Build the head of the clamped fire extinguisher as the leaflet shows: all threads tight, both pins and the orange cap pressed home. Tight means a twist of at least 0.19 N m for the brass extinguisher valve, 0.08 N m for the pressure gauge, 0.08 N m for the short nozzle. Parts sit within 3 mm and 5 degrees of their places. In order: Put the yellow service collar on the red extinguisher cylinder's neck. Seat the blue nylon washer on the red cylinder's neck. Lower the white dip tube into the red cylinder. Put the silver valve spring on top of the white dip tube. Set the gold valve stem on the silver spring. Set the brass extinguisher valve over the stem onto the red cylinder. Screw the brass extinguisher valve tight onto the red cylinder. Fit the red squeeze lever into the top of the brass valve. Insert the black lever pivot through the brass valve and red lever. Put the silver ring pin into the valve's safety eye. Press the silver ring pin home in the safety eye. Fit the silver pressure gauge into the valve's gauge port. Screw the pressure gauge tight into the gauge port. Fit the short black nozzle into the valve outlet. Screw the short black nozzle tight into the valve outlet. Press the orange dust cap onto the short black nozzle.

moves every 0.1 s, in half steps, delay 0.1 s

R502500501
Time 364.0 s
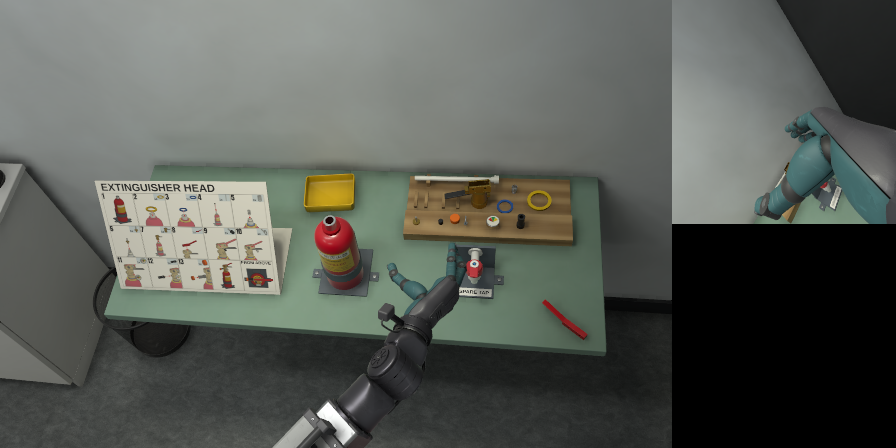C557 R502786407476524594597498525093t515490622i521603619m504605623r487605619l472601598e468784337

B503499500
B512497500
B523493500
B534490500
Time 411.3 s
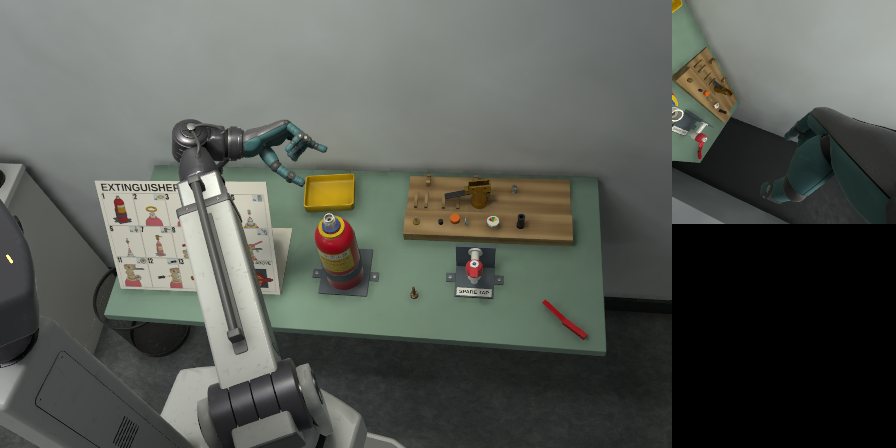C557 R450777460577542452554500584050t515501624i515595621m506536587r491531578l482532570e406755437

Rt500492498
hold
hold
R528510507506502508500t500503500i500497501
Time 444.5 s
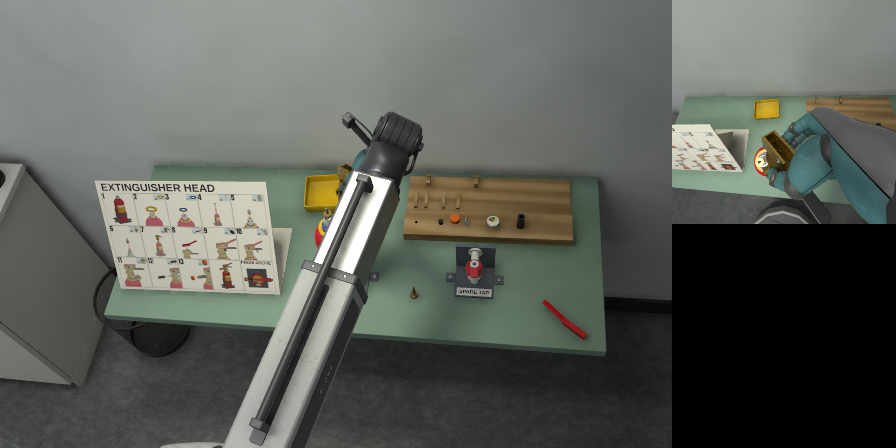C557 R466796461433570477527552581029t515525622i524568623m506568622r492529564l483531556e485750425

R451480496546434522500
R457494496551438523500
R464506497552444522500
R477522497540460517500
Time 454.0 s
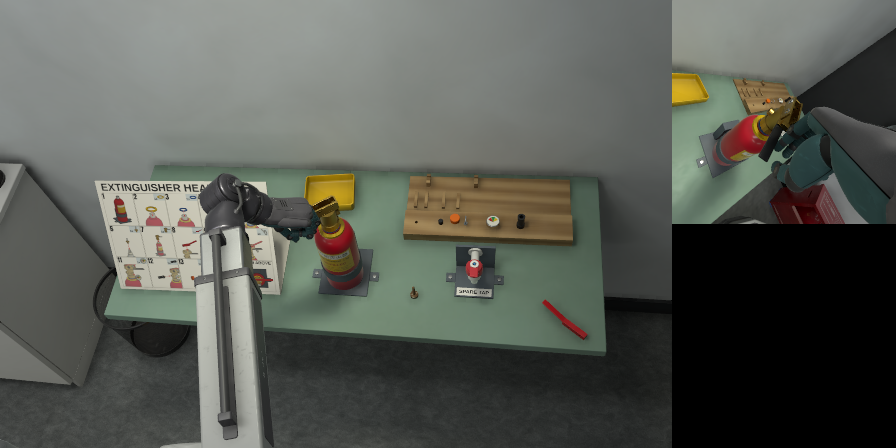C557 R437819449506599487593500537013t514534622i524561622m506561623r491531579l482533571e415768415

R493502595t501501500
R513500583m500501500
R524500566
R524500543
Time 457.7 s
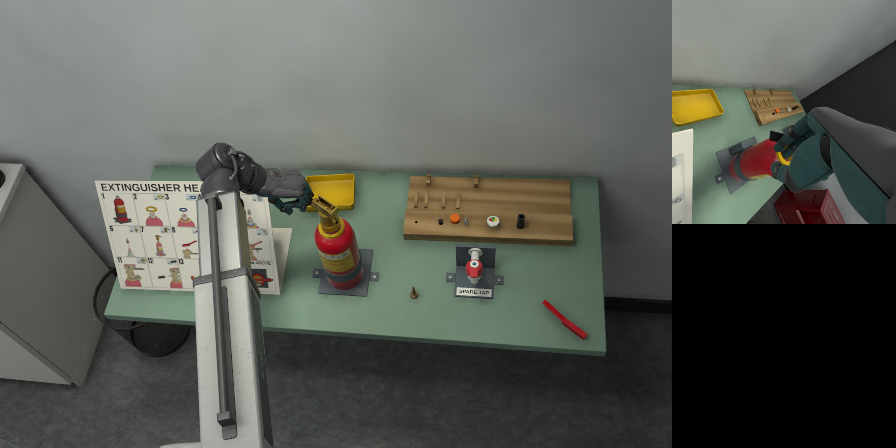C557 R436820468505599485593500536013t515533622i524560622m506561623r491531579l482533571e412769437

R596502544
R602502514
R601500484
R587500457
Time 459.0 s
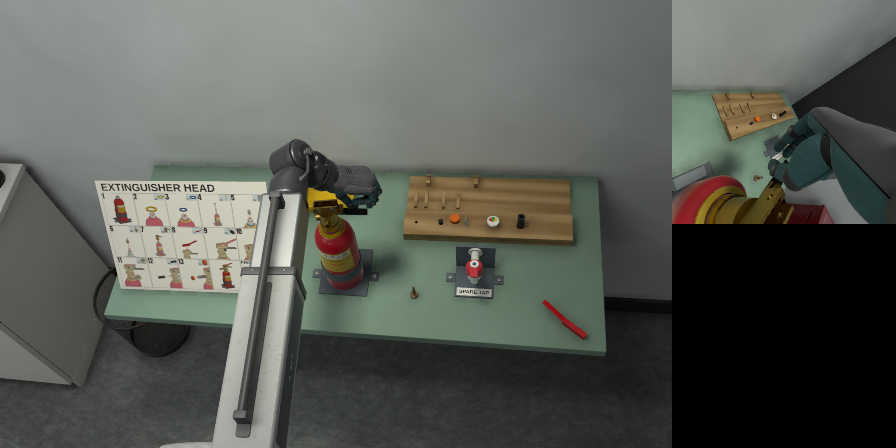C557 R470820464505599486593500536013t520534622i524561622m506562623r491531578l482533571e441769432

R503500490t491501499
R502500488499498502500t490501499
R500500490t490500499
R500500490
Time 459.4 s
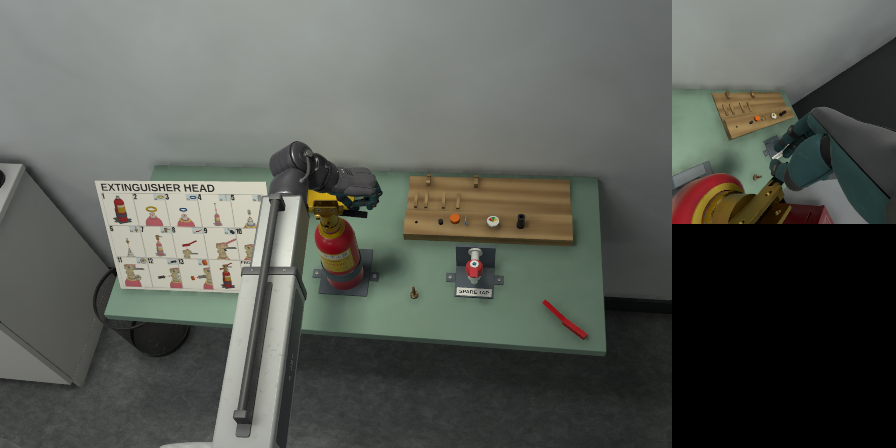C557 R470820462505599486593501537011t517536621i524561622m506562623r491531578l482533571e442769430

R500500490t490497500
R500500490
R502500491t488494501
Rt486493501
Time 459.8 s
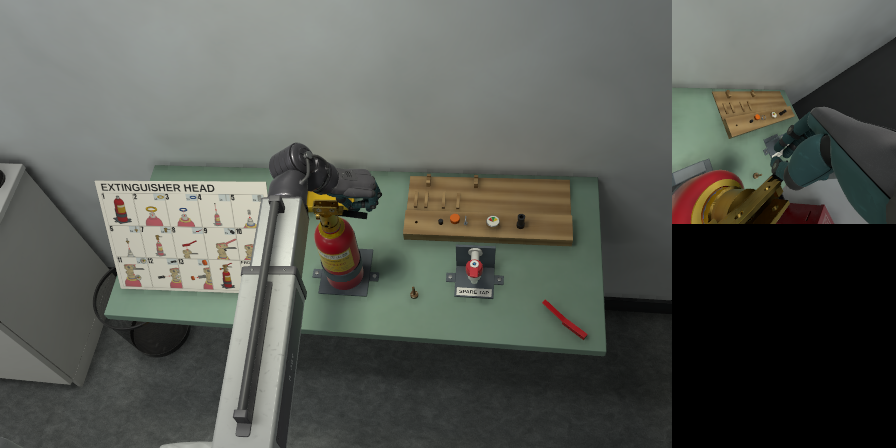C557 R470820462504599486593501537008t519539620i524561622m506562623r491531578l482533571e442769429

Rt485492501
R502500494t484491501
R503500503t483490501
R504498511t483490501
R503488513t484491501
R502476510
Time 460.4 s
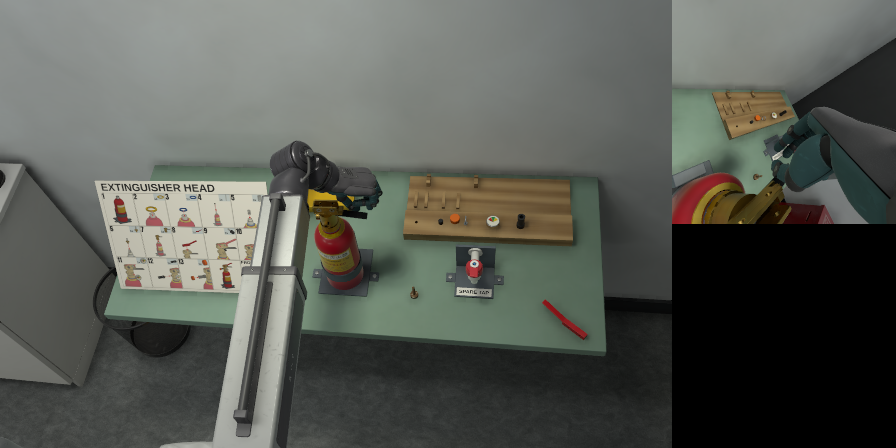C557 R471820463504599486593501537012t514534622i524561622m506562623r491531578l482533571e442769431

R501462508
R498450509t491497499
R499496494500500500500t493500498
R498496493t493502498
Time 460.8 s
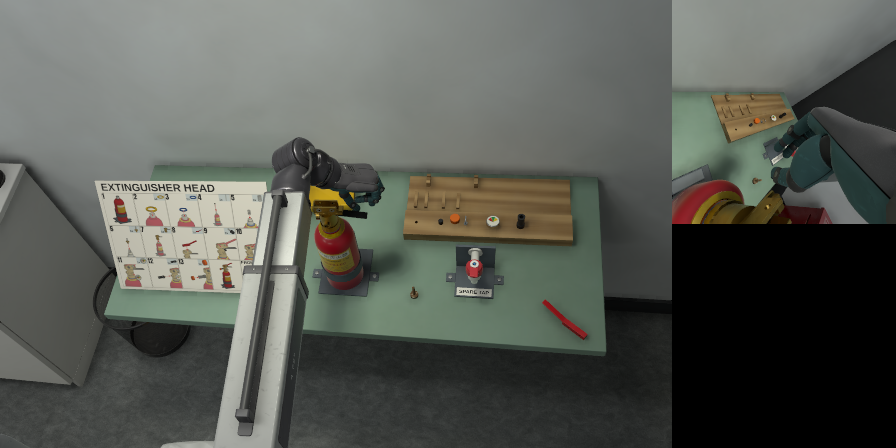C557 R472819465506599487593500538019t511528624i524561622m506562623r491531578l482533571e442768432

Rt493502497
Rt494502498
Rt495501498
R502494501t496502499
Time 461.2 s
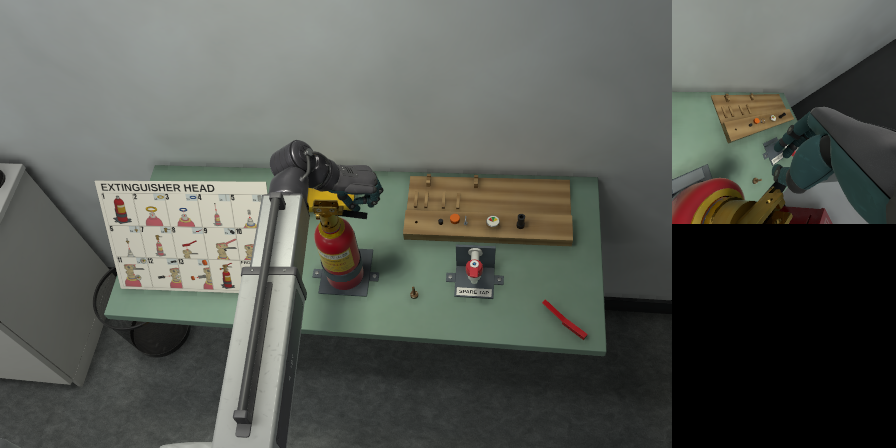C557 R471820464506599487593499538015t511531622i524561622m506562623r491531578l482533571e442769432

R501498498
R501502498t498503499
R503504503t498504499
R504502508t499503499
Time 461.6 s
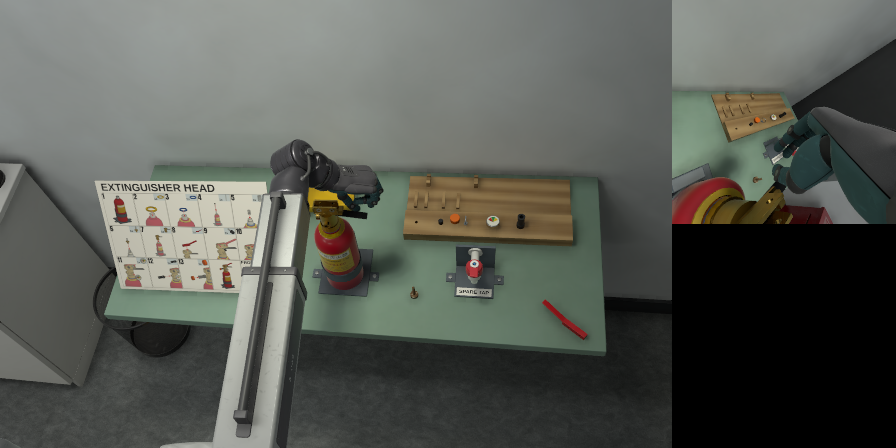C557 R471820464505599487593500537015t511532622i524561622m506562623r491531578l482533571e442769432

R503500513t501502499
R503500513t504500500
R502500510t505499501
hold
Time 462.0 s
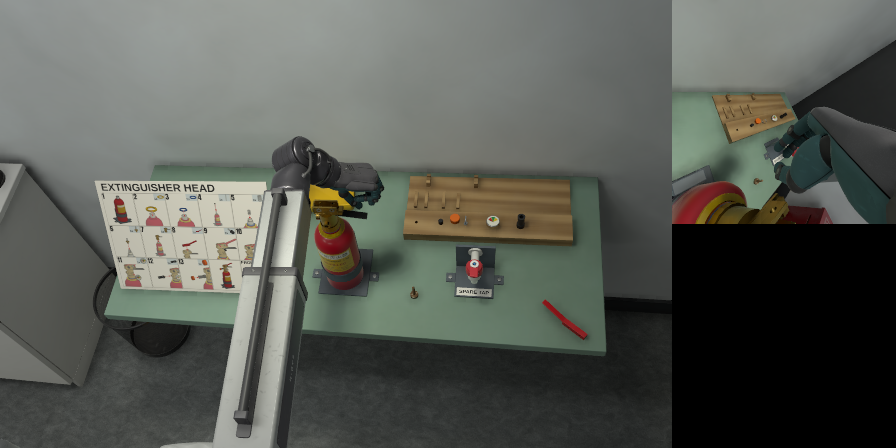C557 R472820466505599486593500537012t511535621i524561622m506562623r491531578l482533571e442769434

hold
hold
R499500492
R497500485500502500500
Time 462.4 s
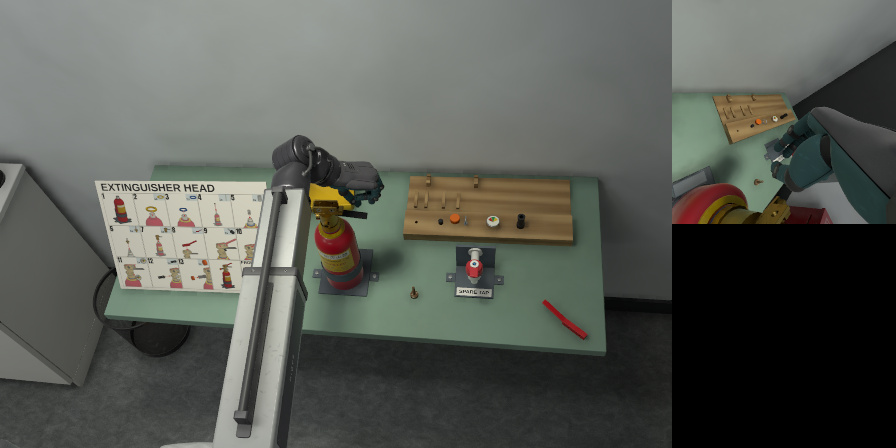C557 R472820466505599486593500537013t515534622i524561622m506562623r491531578l482533571e442769435

R495498481502504501500
R495498481
R499498486
R500500490
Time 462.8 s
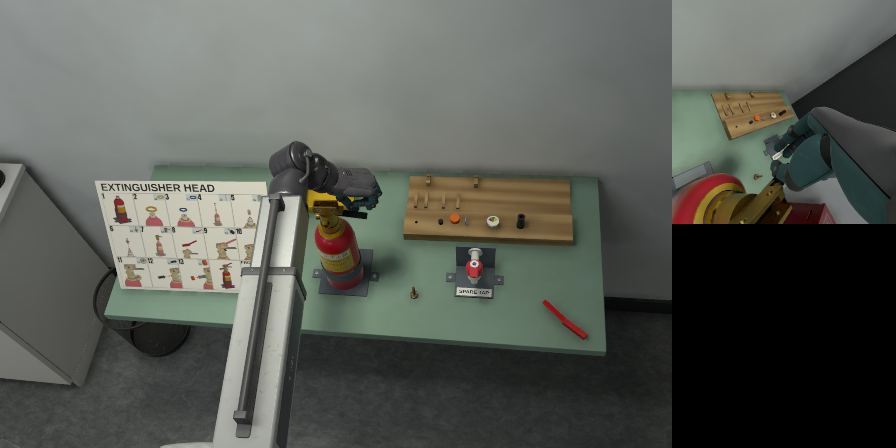C557 R470820462504599487593500536011t517536622i524561622m506562623r491531578l482533571e441769431

R500500490t497498500
R500500490t495496501
Rt493495501
Rt491493502
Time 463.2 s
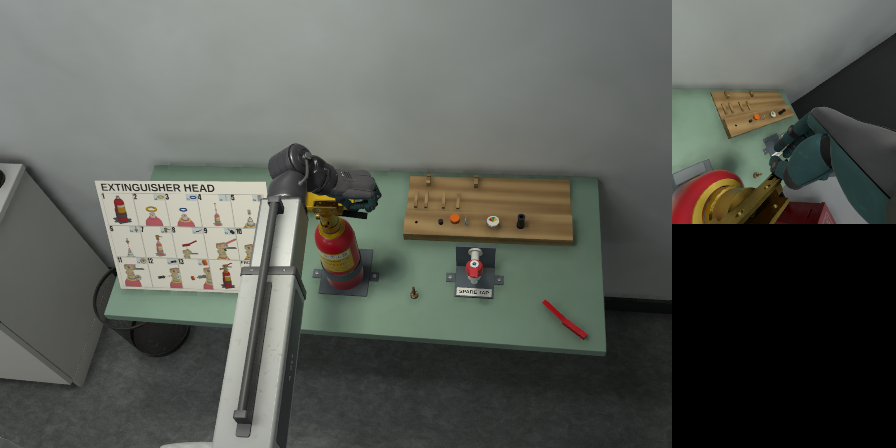C557 R470820461504599487593501536008t521538621i524561622m506562623r491531578l482533571e441769429

Rt490492502
Rt488491502
Rt487491502
R503502503t486490502
R504502511t486489502
R505502517t487490501
R506502518t490491501
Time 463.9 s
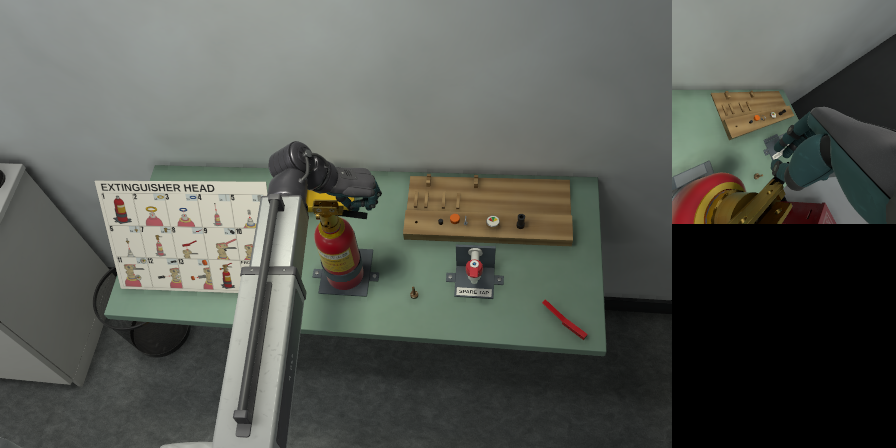C557 R470820463504599487593501535012t515535622i524561622m506562623r491531578l482533571e441769431

R504502511
Rt498497500
R502500501t501499500
Rt503500500
Rt505502500
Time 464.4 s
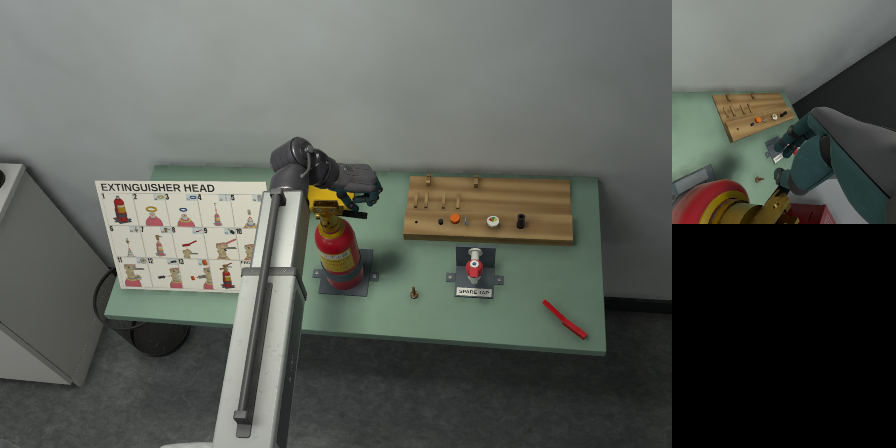C557 R471820465504599487593501536018t507528623i524561622m506562623r491531578l482533571e442769434

R503500505t506505500
R504500511t505505499
R503500515
R504500514
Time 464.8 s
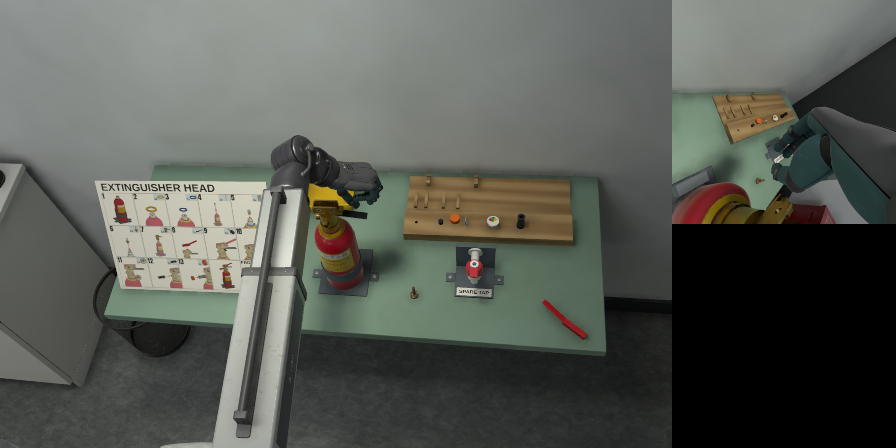C557 R471820467504599487593501536014t514533622i524561622m506562623r491531578l482533571e442769435

R504500508
Rt501500500
hold
hold
R502486501
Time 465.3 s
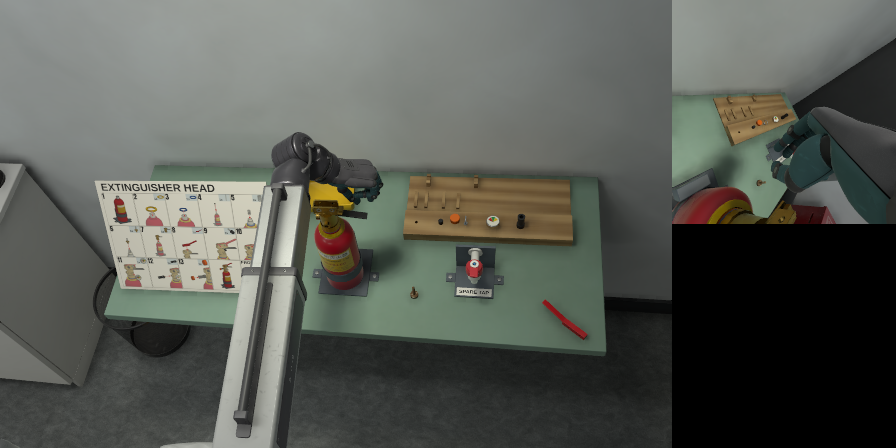C557 R471820468504599487593501536013t515534622i524561622m506562623r491531578l482533571e442769437

R502470501
R503466500
R503470500
R502480501
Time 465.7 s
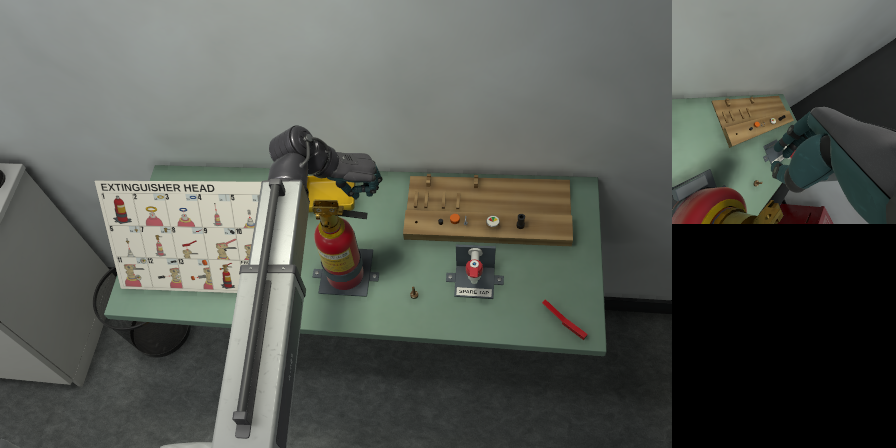C557 R471815468504599487593501536013t515534622i524561622m506562623r491531578l482533571e442765437

hold
hold
hold
B503500499
B514502499
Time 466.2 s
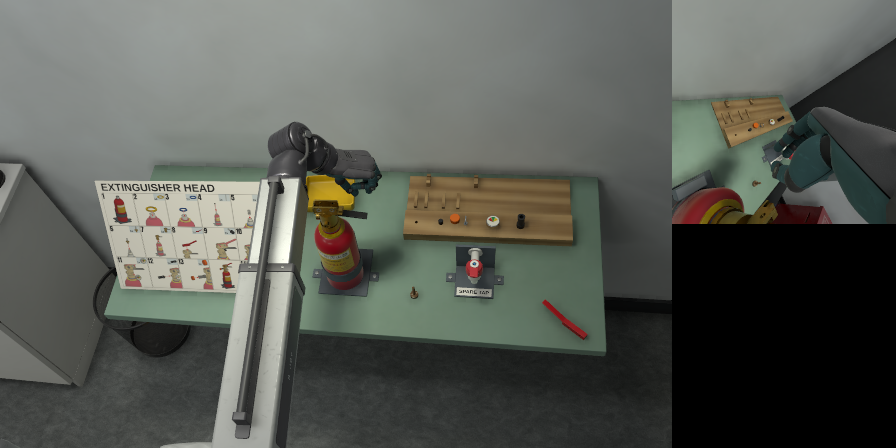C557 R471813468504599487593501536013t515534622i524561622m506562623r491531578l482533571e442763437

B528505500
B541507500
B549507499
B552508499
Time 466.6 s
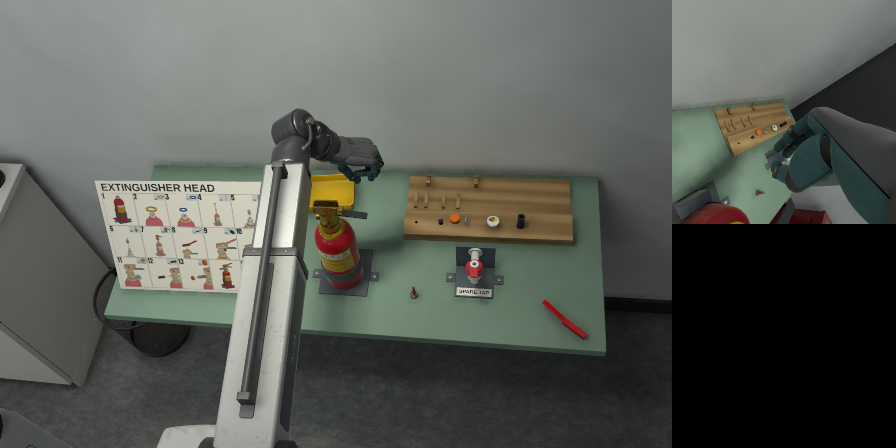C557 R473813479504599487593501536013t515534622i524561622m506562623r491531578l482533571e444763448

B549508499
B542507499
B531505499
B516502500
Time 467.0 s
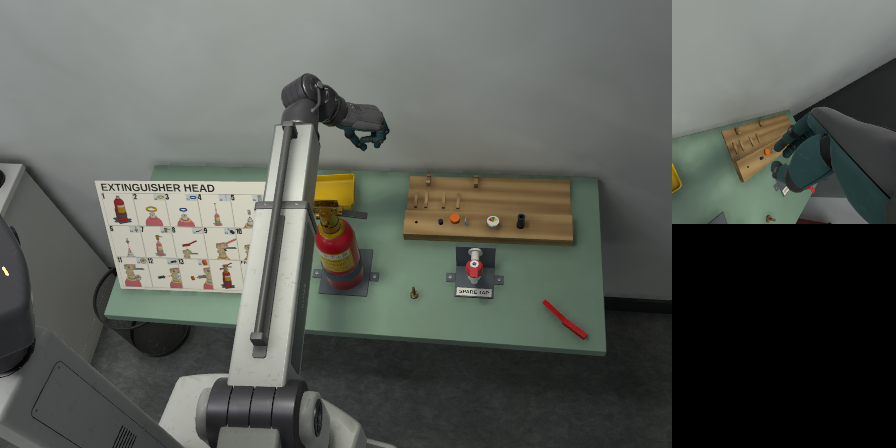C557 R477813501504599487594501535013t515534622i524561622m506562623r491531578l482533571e447763469

R502496494501500498500
hold
hold
hold
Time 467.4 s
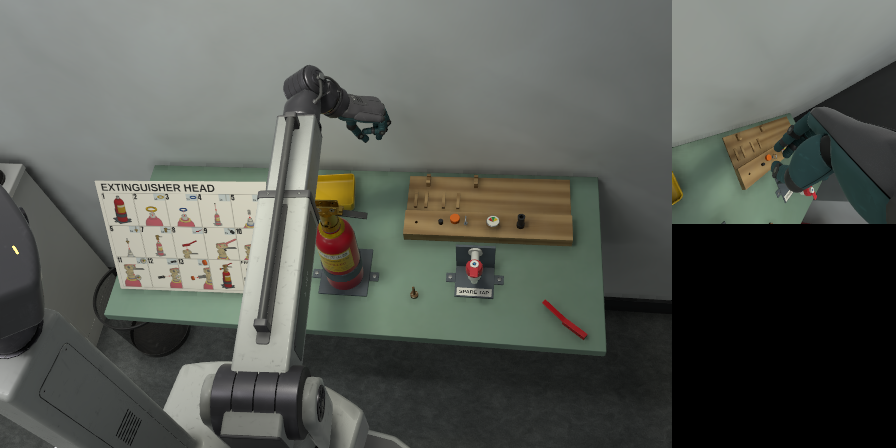C557 R477813504505599487594500535013t515534622i524561622m506562623r491531578l482533571e448763472

hold
hold
hold
Ri500501500
Rt500494501i500508501m500496498
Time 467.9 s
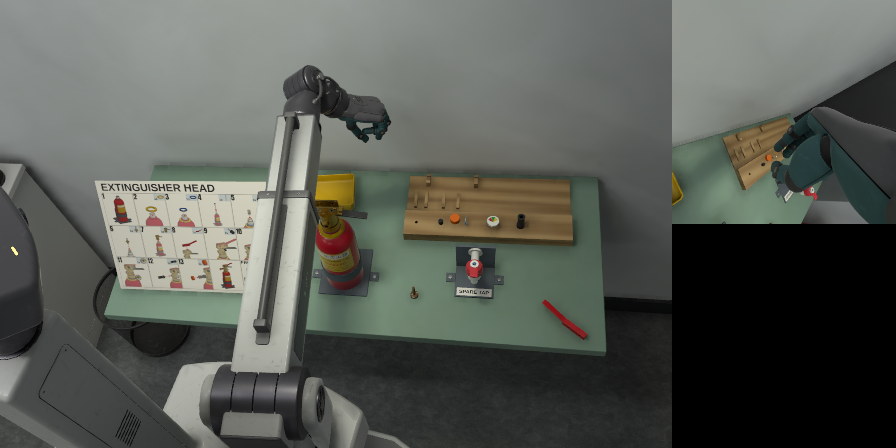C557 R477813504505599487594500535013t515534622i524561622m506562623r491531578l482533571e448763473

Rt499481503i498522501m499487490
Rt500469502i495533498m499479477
Rt500467500i495532496m500482470
Rt501476498i495521495m501488478
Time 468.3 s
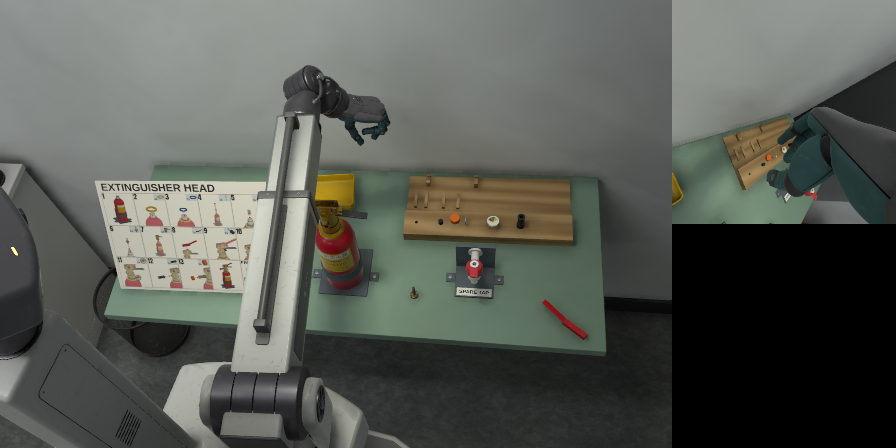C557 R477813504505599487594500535034t514516625i522582623m505548612r491531578l482533571e448763473

Rt500485498i496510497
Rt500493498m501498494
Rm500500496
R505502497500502500500t500501499i499498500
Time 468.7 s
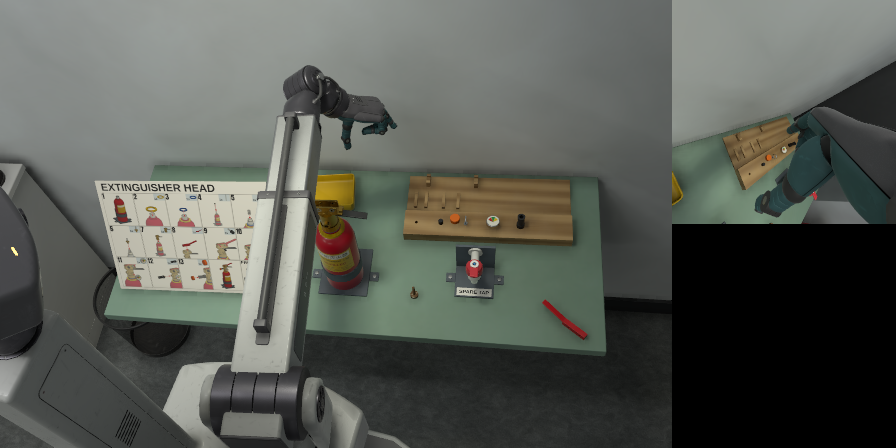C557 R477813504505599487594500535064t515491622i516603619m506536589r491531578l482533571e448763473

R520512485500508500500t500505500i499495502
R537522470501518498500t500508500i499492502
R556534453501530498500t500510500i500492502
R572540440503538500500t500509499i500492502
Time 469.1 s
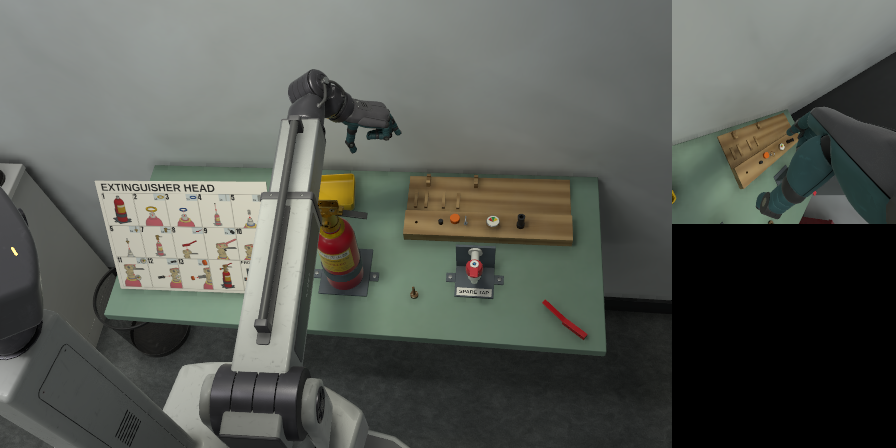C557 R481816501505599487596499529057t515496622i515598620m506536587r491531578l482533571e450766471

R580544433503544500500t500510493i500492497
R582546430503548497500t500511487i500491491
R585546430503552497500t500510487i500490486
R585544430503554497500t501509491i501490487
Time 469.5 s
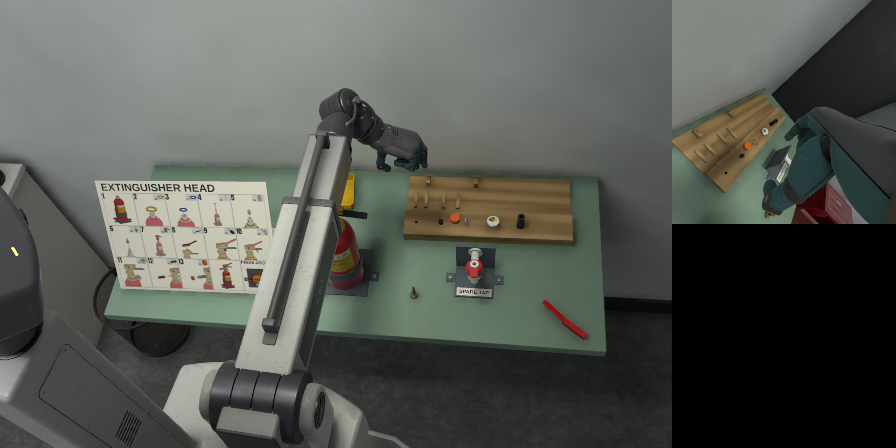C557 R497825487502599489600498497037t515510615i515587618m506537587r491531578l482533571e463774465

R583544428501556496500t501509494i502490492
R583544428501556496500t502510496i502490496
R585544430503558497500t501510498i501491499
R585542430503558497500t500504499i500495500
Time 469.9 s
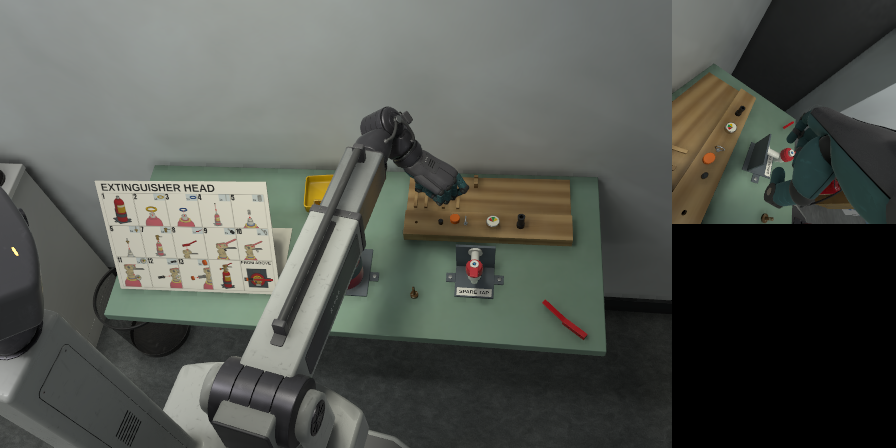C557 R515835471499600491590496457019t517522605i517574605m506536587r491531578l482533571e480782461

R583544428503560497500t500502500i500495500
R583546428503562497500
R582546430503562497500t500502500
R582546430503562497500t500499499
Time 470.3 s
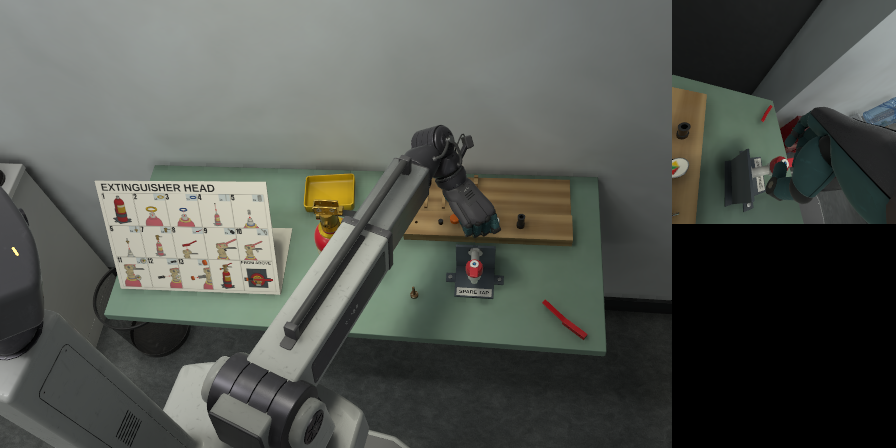C557 R533845455498600494562497421010t517527604i518567605m506536587r491531578l482533571e502791456

R582546430503564497500t500502499i501496498m500499499r500500498l501500499
R579548430503566497500t501500500i500500499m501500500r500500499l501500500
R579550430503568497500t500501500i500499500m501500500
R578554432504570495500t500501500i500502501m500500501
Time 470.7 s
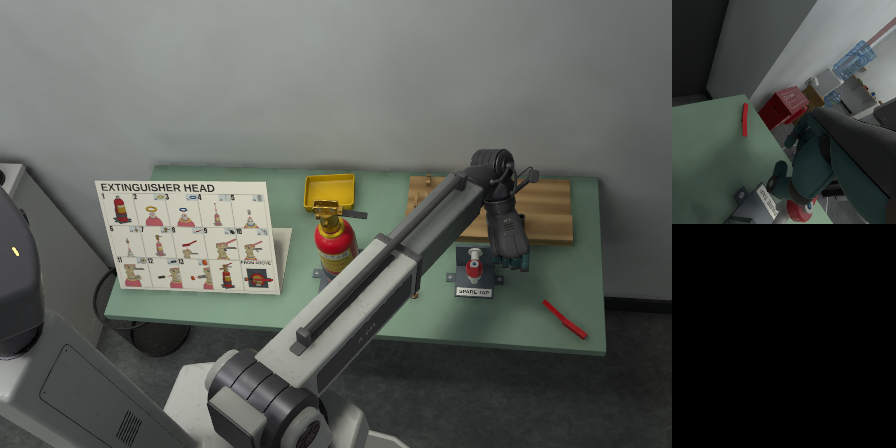C557 R550855439498600498517498402007t517528604i518565604m506536586r491531578l482532570e527799449

R576558435504570495500t500501500
R570560438505572497500i500501500
R562564445504572498500
R551566456503566497500
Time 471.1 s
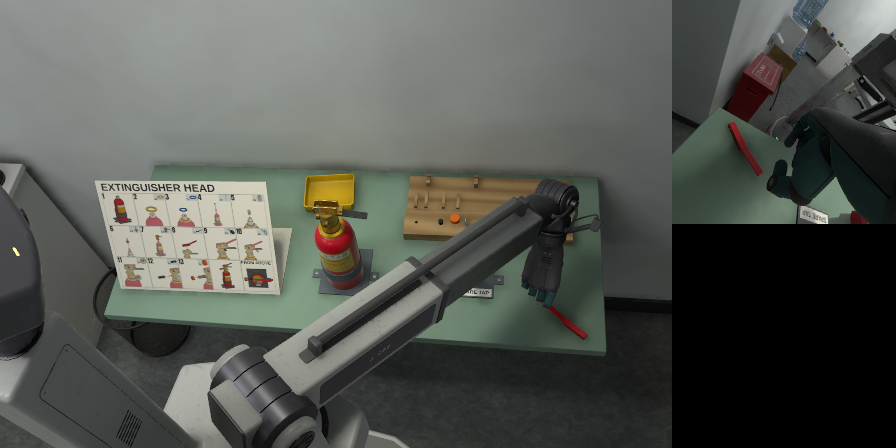C557 R567868425501600502464502407007t518529604i518566605m506536587r491531578l482532570e554810437

R529560474503548497500
R512546489503530497500
R503524497501514498500
hold
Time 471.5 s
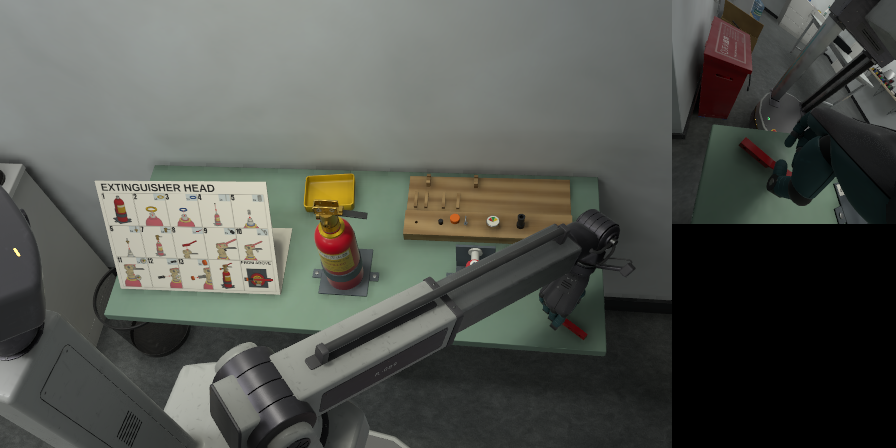C557 R574881418504600503432504427007t518529604i518566605m506536587r491531578l482532570e569821427

hold
hold
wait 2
R497500503
hold
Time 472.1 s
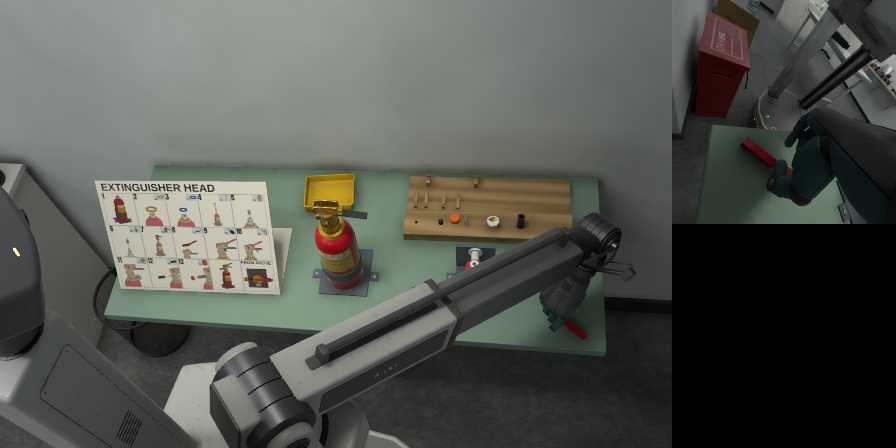C557 R574881418504600503431505428007t518529604i518566605m506536587r491531578l482532570e569821427

hold
R500500503
R502506507499498502500
R502514510500496503500
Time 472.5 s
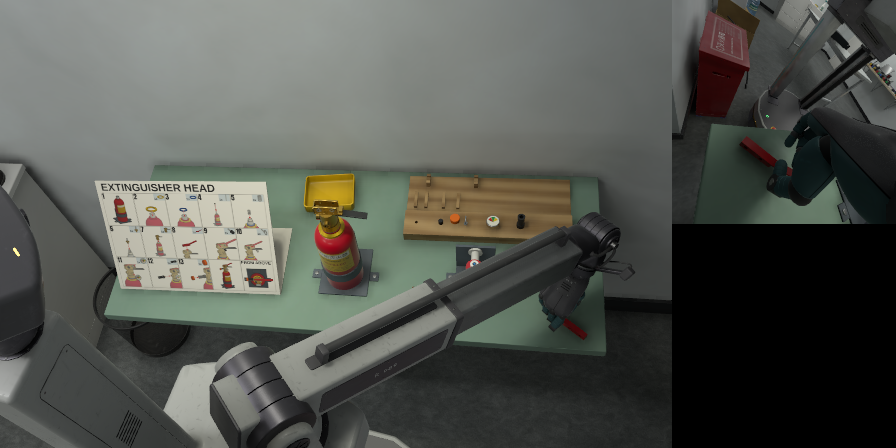C557 R574882419504600503431505428007t518529604i518566605m506536587r491531578l482532570e569821427

R502522507
R500528503
R500530500
R500528500
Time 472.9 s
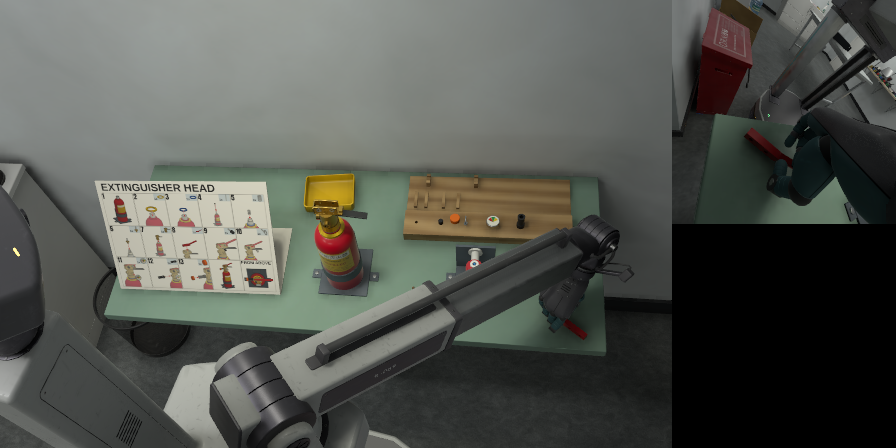C557 R574887420503600503432504427007t518529604i518566605m506536587r491531578l482532570e570826429

R499518502
R500506503
hold
hold
R500500500t500501500i500499500
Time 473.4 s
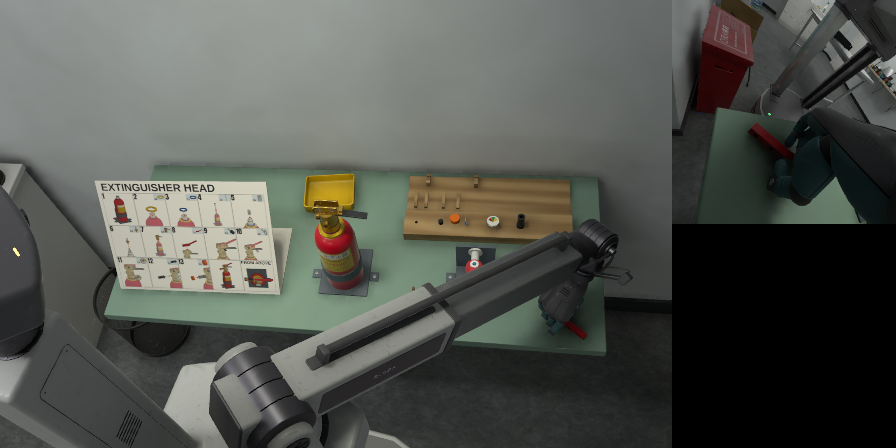C557 R574890420503600503432504427007t518529604i518566605m506536587r491531578l482532570e570829429

R500502500t500505500i500495499
hold
Ri501496499
Rt500502500i501496499
Ri501496499
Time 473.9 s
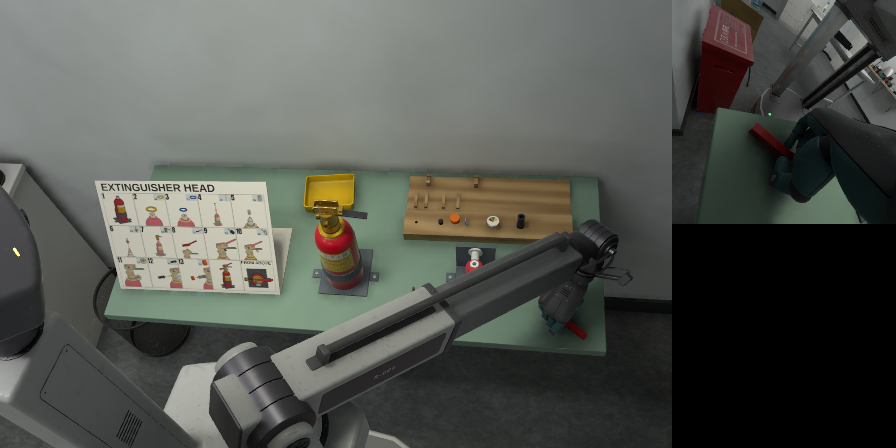C557 R574890420503600503432504427000t518534604i519561604m506536587r491531578l482532570e570829429

Rt500502500i500496500
Rt500500499i500499500
Rt501505497i501495497m500499497r500499497l501499498
Rt501510494i502491494m500498496r500499496l501499496
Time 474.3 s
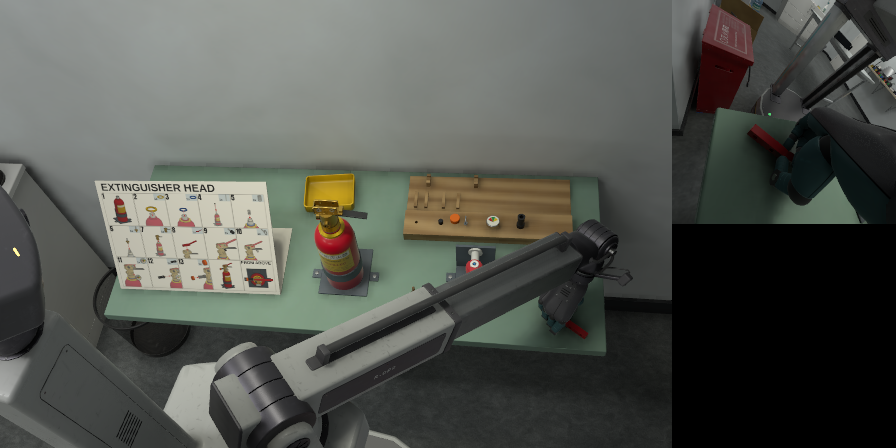C557 R574890420503600503432504427000t518534604i519559604m506536587r491531578l482532570e570829429

R499498502t501511495i502490494m500498496r500499496l502499496
R499492502t501512495i502489494m500498496r500499496l502499496
R499482502t501512494m500498496r500499496l502500496
R502476501m500499496r500499496l501499496
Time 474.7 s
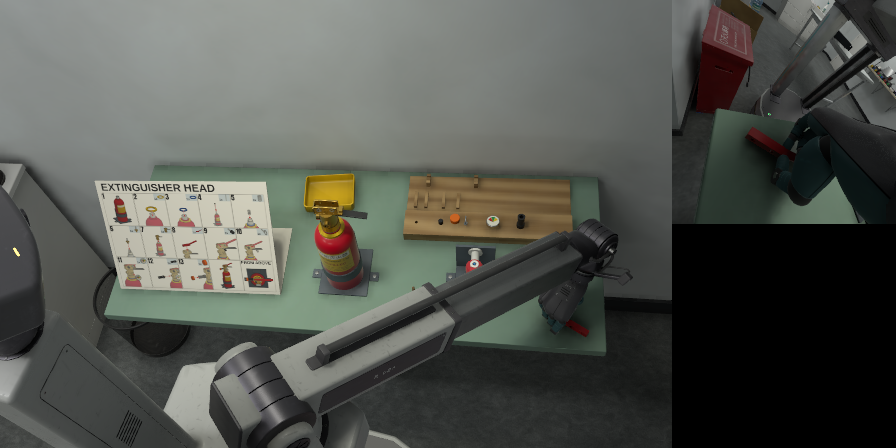C557 R574889420503600503432504427000t517536604i519557603m506533582r492530574l483531565e570829429

R502474501t502512493m500499496r500499496l501499496
R500482500m500499496r500499496l500500497
Ri502489493m500499496r500499496l500500498
Rm500499496r500499496l500500498
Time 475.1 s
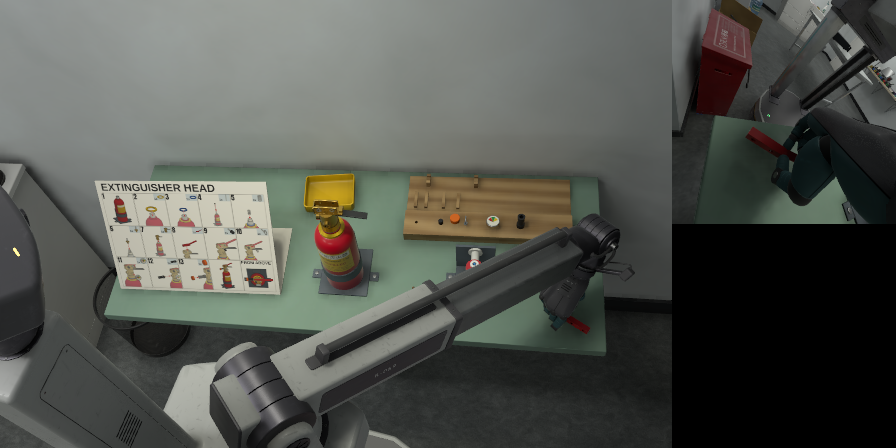C557 R574885420503600503432504427000t517537604i519558604m507532577r492529569l484530560e570824428

Rm500500496r500500496l500501498
hold
B493499500
Rm500501498r500500497 B480497500
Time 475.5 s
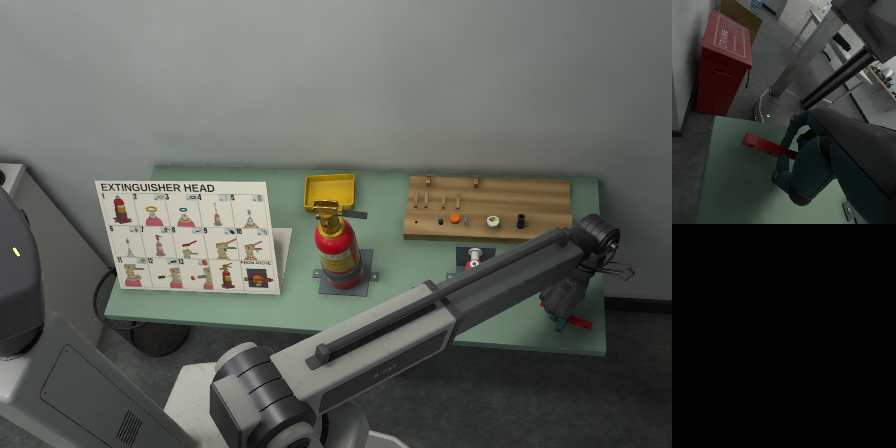C557 R574885420503600503432504427000t517537604i523557604m507532572r492528566l483531557e570824428

B466496500
B454494500
B446493500
B441492499
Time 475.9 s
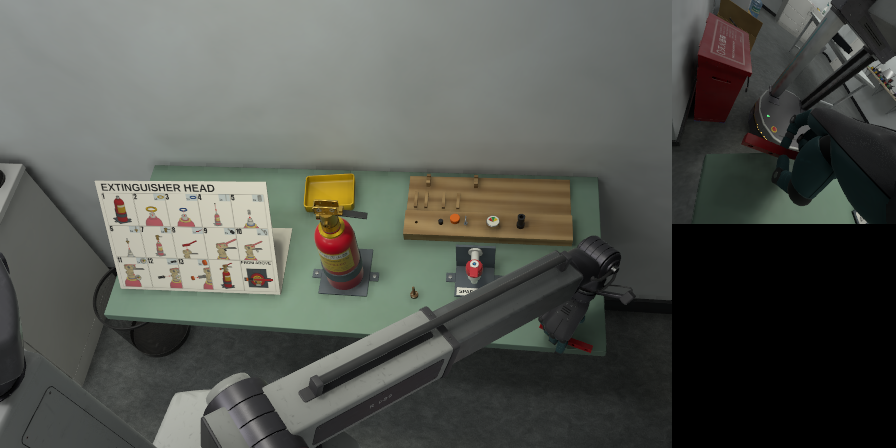C557 R572885403503600503432504427000t517537604i523557604m507533571r492528565l483531557e567824415

Rt503512492m500500499r500501498 B441492499
B444493500
B450494500
B459495500
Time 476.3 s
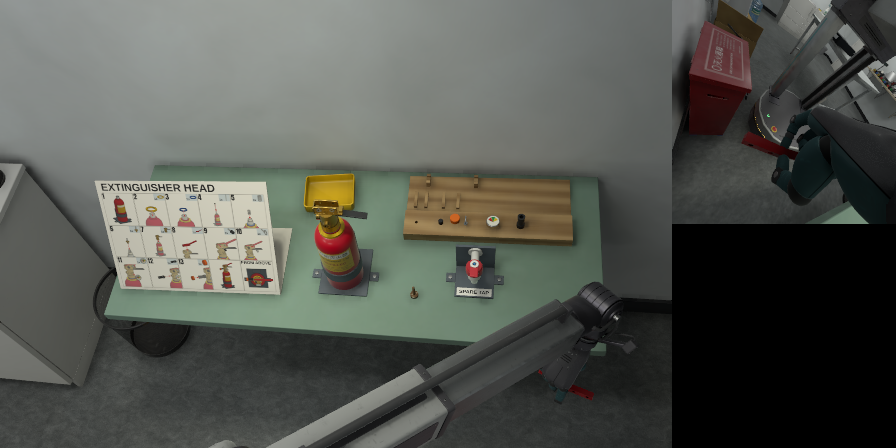C557 R567885378503600503432504427000t517537604i523557604m507533570r492529564l483531557e563824390

B472496500
Rt504512492i498488492 B486498500
hold
hold
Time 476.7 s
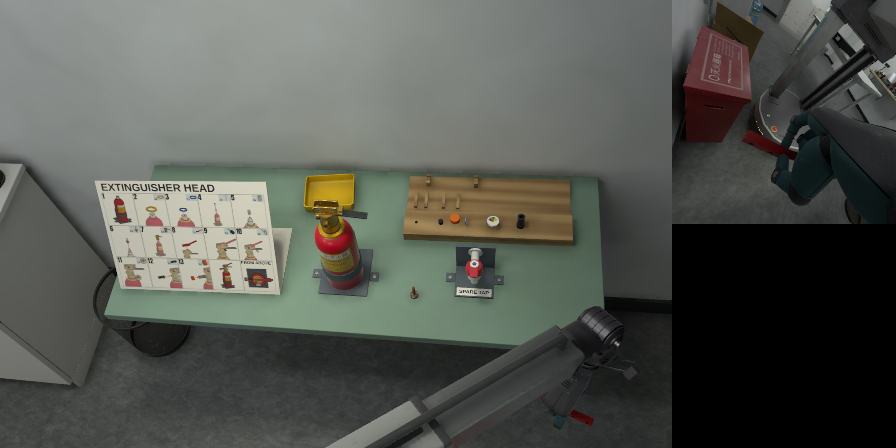C557 R566885368503600503432504427000t518537604i522557604m507533570r492529564l483531557e561825377

hold
Ri500489493
hold
hold
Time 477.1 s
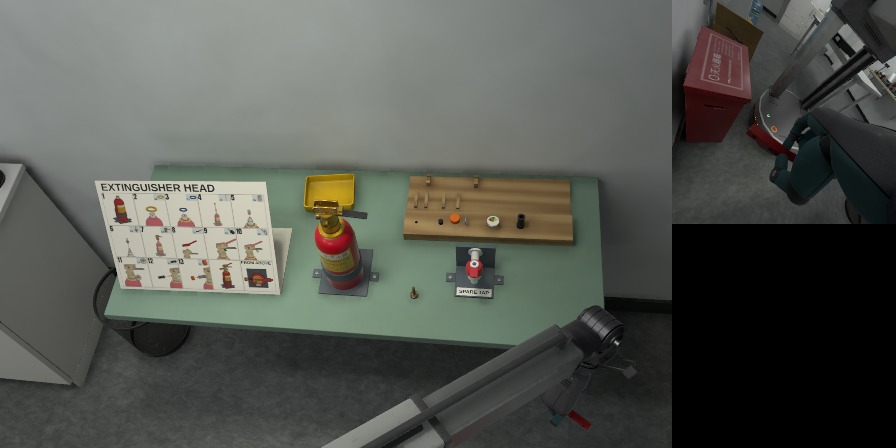C557 R566885368503600503432504427000t520537604i519558603m507533570r492529564l483531557e561824377

R486488512509486502500i502490494
R469474526519470505500
R449454541529452505500
R435440555536438506500
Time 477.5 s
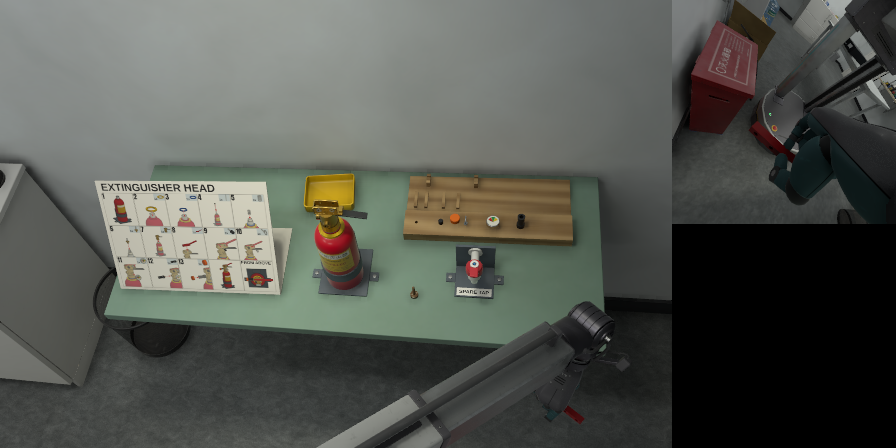C557 R561881372499599513444510418000t520537604i519558604m507533570r492529564l483531557e556821377

R426434564536430506500
R423430567535428505500
R423430567533428504500
R425430568532428502500
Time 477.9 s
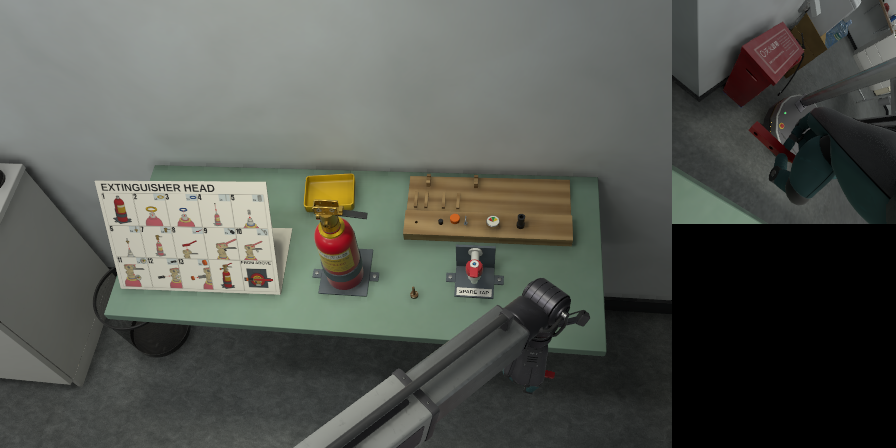C557 R544866386482592534490533406000t520537604i519558604m507533570r492529564l483531557e536805380

R426432569531428499500
R425432571530428498500
R425432571527426496500
R425432571525424494500
